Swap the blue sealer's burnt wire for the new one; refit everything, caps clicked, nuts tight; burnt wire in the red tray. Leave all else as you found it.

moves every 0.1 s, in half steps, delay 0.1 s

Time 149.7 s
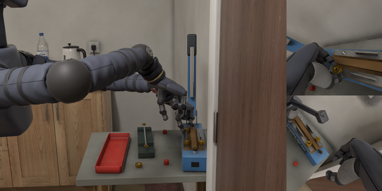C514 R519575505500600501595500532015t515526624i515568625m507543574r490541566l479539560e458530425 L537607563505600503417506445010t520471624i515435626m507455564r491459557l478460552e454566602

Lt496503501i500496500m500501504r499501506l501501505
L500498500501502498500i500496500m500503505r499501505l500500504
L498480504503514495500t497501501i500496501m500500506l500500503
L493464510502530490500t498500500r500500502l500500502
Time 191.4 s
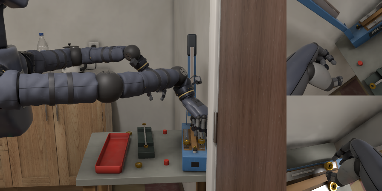C514 R547602530497600502569503428016t515525624i515569626m506543574r490540566l479539560e470548492 L512588612500600500401500511018t515477625i515430626m506457574r490459566l478461559e417546654

R501520498
R501512498
R500504500
hold
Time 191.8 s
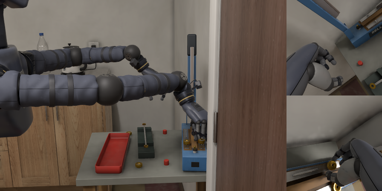C514 R547606530498600502569503428016t515525624i515569626m506543574r490540566l479539560e470551492 L512588612500600500401500511018t515477625i515430626m506457574r490459566l478461559e417546654

R500502500
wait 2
Rt500505500i500494500
hold
Ri500494500
Rt500505500i500499499
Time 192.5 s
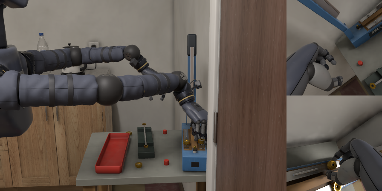C514 R547606530498600502569503428013t515527624i515566626m506543574r490540566l479539560e470551493 L512588612500600500401500511018t515477625i515430626m506457574r490459566l478461559e417546654

Rt500504500
Rt500504500
Rt500505500
Rt500505500
Rt500506500
Rt500505498i501496499
Rt501510497i502490498m500500498r500501498l500500498
Rt501514495i502485496m500500497r500500497
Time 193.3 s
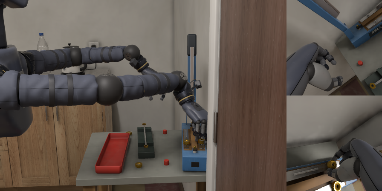C514 R547606530497600502569503428008t515532625i515567625m506543574r490540566l479539560e470551493 L512588612500600500401500511018t515477625i515430626m506457574r490459566l478461559e417546654

Rt501515495m500500497l501500497
Ri502486496m500500497r500500497
Rm500500497r500500497l501501498
Rm500500497l500500498
Rm500500497r500500497l500500498
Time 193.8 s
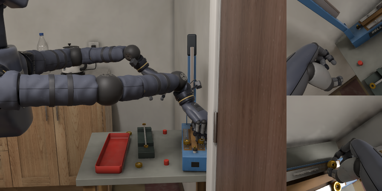C514 R547606530497600502569503428006t515533624i515565625m506544570r490540562l479540556e470551493 L512588612500600500401500511018t515477625i515430626m506457574r490459566l478461559e417546654

R502496501
R502494501500490500500t502515495m500500497r500501497l500501498
R503494499500458500500
R501494498502428501500m500500497r500501498l500501498
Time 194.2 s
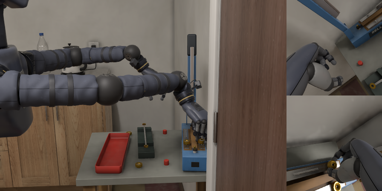C514 R547606530497600502571503430006t515533624i515565625m506544567r490540559l479540554e470551491 L512588612500600500401500511018t515477625i515430626m506457574r490459566l478461559e417546654

R501494498503414499500
R502494501503410499500
R501494503502408501500m500501498r499501499l500501498
R501494503500408500500
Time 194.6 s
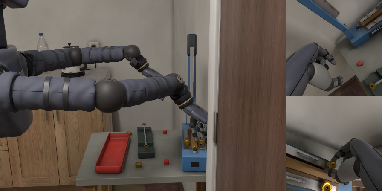C514 R547606529496600500598504482006t516533625i515565625m506544564r490541557l478541552e473550471 L512588612500600500401500511018t515477625i515430626m506457574r490459566l478461559e417546654

R501494503503410499500
R501496503503416499500m500501500r500501499
R501494503503446499500e499498488
R500492504503480499500
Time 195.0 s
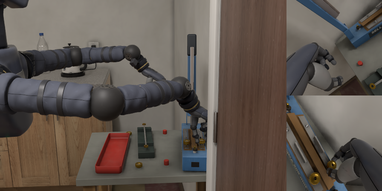C514 R547606529496600498591504541007t516532625i515564625m506545562r490542556l478542551e472552460 L512588612500600500401500511018t515477625i515430626m506457574r490459566l478461559e417546654

hold
hold
R500494504500500500500
hold
hold
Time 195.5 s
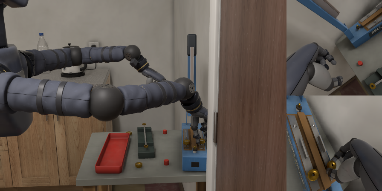C514 R547606529497600498583504555008t516532625i515564625m506545563r490543556l478542551e472551460 L512588612500600500401500511018t515477625i515430626m506457574r490459566l478461559e417546654

R500498504
R500502504
R500504504
hold
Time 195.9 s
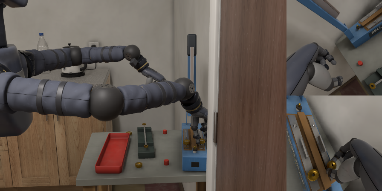C514 R547606529497600498583504555008t516532625i515564625m506545563r490543556l478542551e472552460 L512588612500600500401500511018t515477625i515430626m506457574r490459566l478461559e417546654

hold
Rt500513496i501491497
Rt500505499i500496499
Rt500499500i500501500
Rt500498500i500502500
R499504502t500497500i500504500
Rt501497500i500504500
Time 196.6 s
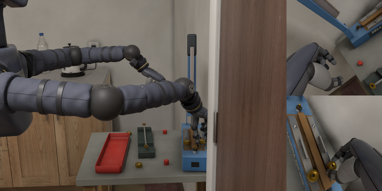C514 R547606530497600498583504555011t515529625i515565625m506545563r490543556l478542551e472552460 L512588612500600500401500511018t515477625i515430626m506457574r490459566l478461559e417546654

Ri500501500
hold
R500502500500504500500t501498500
R500502500500532500500
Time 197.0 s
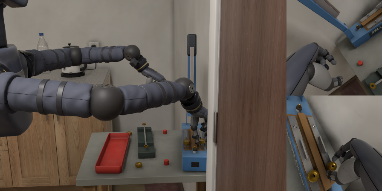C514 R547606530497600498583504555014t515527625i515567625m506545563r490543556l478542551e472552460 L512588612500600500401500511018t515477625i515430626m506457574r490459566l478461559e417546654

R498500499500564500500t501498500e504496515
R497500501500582500500
R500500500500596500500t501499500
R502500501498608499500t501500500
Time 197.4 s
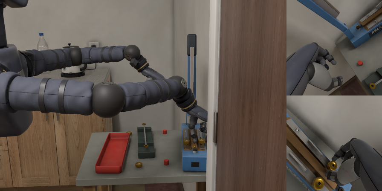C514 R547606530496600500600504509016t516525625i515567625m506545563r490543556l478542551e473551463 L512588612500600500401500511018t515477625i515430626m506457574r490459566l478461559e417546654

R502502501498612499500
R500502500498598499500
R498502499498556499500t500501500
hold
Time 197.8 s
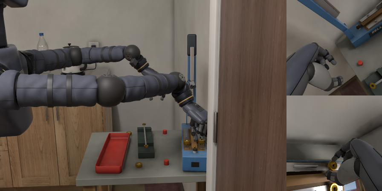C514 R547606530497600503580504440016t516525625i515567625m506545563r490543556l478542551e472550484 L512588612500600500401500511018t515477625i515430626m506457574r490459566l478461559e417546654

Rt500501500
hold
Rt499507499i500501500m500498512r500498510l501497509
hold
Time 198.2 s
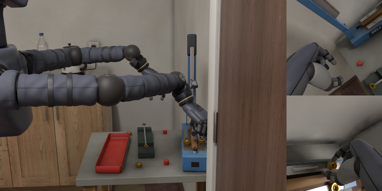C514 R547606530497600502578504437016t516525625i515567625m506545563r490542556l478542551e472550487 L512588612500600500401500511018t515477625i515430626m506457574r490459566l478461559e417546654

R499502497t499506500
Rt499504500i500501500r500500503
Rt499503500
Rt499503499i500497500m500500499
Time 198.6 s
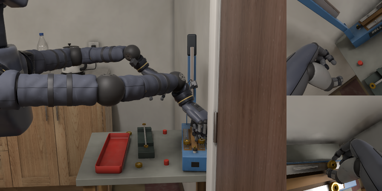C514 R547606530497600502578504437010t516531625i515569625m506543575r490540566l479539559e472550486 L512588612500600500401500511018t515477625i515430626m506457574r490459566l478461559e417546654

Rt500508497i501491498m500500497r500500498l500501498
Rt501513496i502486497r500500497l501500497
Rm500500497
Rt500513496m500500497r500500497l501500497
Rt500514496i501489497m500500497r500500497
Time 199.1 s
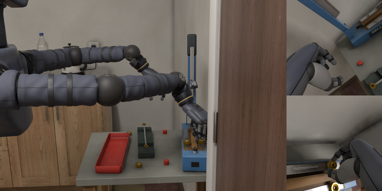C514 R547606530497600502578503437007t516532624i516565625m507543571r490540563l479539557e472550486 L512588612500600500401500511018t515477625i515430626m506457574r490459566l478461559e417546654

Rm500500497l500500498
Rm500500497r500500497l500500498
hold
Rt500513496m500500497r500501497l500501498
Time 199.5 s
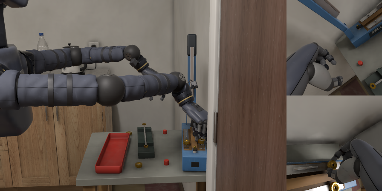C514 R547606530497600502578503437007t516532624i516565625m507543567r490540560l479539554e472550486 L512588612500600500401500511018t515477625i515430626m506457574r490459566l478461559e417546654

R501496498
R501494498500488500500
R501494498500450500500m500501498r500501498l500501499
R501494498500416500500
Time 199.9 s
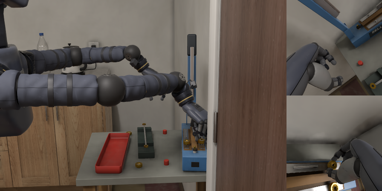C514 R547606530497600502583504445007t516532624i516565625m507543565r490541558l479540552e472549485 L512588612500600500401500511018t515477625i515430626m506457574r490459566l478461559e417546654

R500496496502404501500t500514496i501489497l500501499
R500496496502402501500m500501499r499501499l500501499
R501496498501402498500
R503494499501412498500
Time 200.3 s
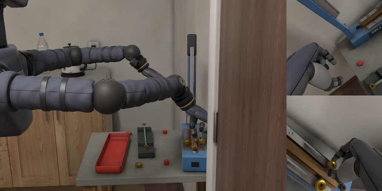C514 R547606530496600499599504513007t517532624i515565625m507545563r490542556l478542551e473549466 L512588612500600500401500511018t515477625i515430626m506457574r490459566l478461559e417546654

R503494499503448499500e498498479
R503494499
hold
hold
